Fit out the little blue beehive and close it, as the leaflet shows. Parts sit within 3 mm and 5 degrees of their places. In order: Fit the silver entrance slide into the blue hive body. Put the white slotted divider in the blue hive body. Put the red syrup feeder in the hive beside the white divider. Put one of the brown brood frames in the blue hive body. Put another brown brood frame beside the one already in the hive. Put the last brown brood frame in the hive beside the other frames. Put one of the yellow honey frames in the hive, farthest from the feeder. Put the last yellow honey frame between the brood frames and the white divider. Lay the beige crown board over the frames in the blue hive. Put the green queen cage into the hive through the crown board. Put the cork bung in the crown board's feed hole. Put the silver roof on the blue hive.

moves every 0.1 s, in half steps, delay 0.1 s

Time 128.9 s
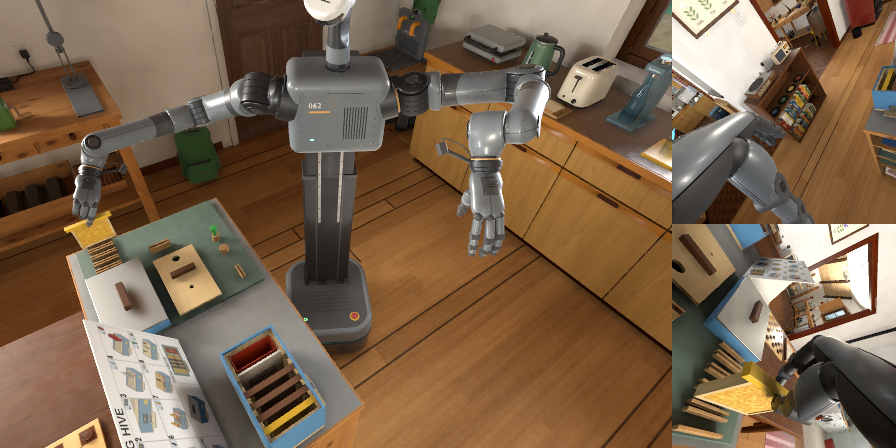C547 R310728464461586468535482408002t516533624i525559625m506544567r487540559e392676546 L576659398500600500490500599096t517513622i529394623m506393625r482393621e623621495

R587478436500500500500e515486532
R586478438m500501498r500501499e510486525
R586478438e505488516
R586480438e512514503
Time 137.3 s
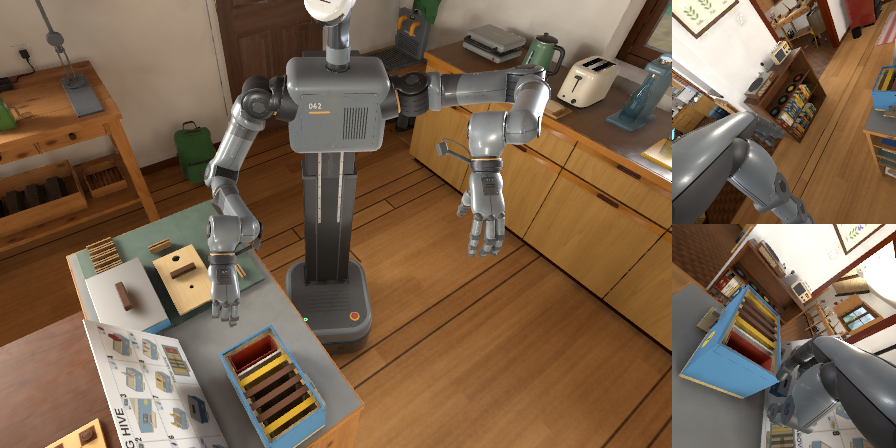C547 R429725384484596478529484406018t517522623i526570625m506544575r487541566e406705502 L576659398500600500490500599096t517513622i529394623m506393625r482393621e623621495

R430534573513496487500
R430534573512496486500
R431534574512498486500
R431534574513498487500
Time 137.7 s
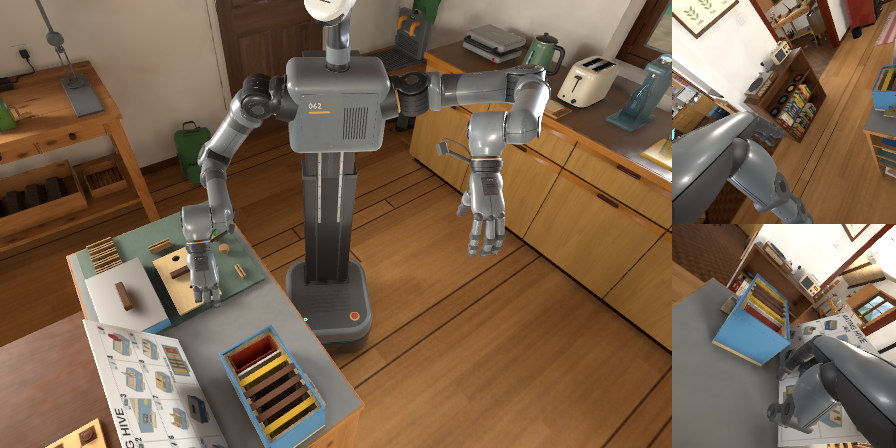C547 R414733401495599487530489405018t517522623i526570625m506544575r487541566e399699519 L576659398500600500490500599096t517513622i529394623m506393625r482393621e623621495

R432534571511498489500
R433534573512498486500
R431530574512498486500
R430528576512498486500
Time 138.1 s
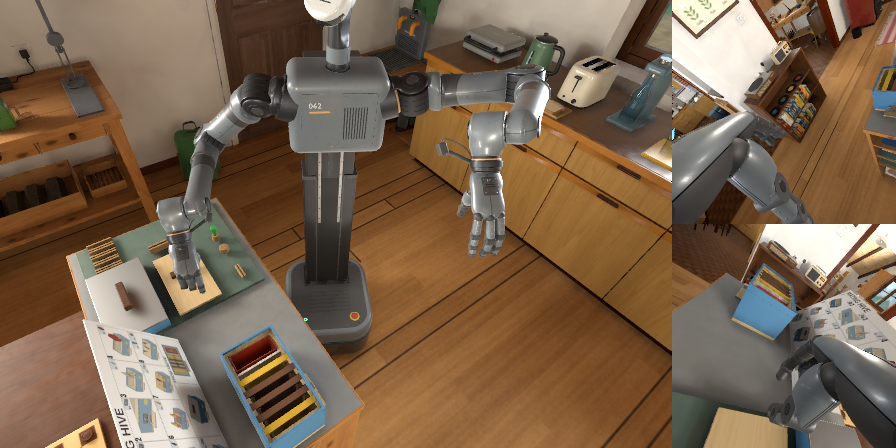C547 R399740417505600495531494405018t517522623i526570625m506544575r487541566e395692531 L576659398500600500490500599096t517513622i529394623m506393625r482393621e623621495

R431528574513498487500
R433528573513498487500
R439530565510498487500
R451532554507498489500
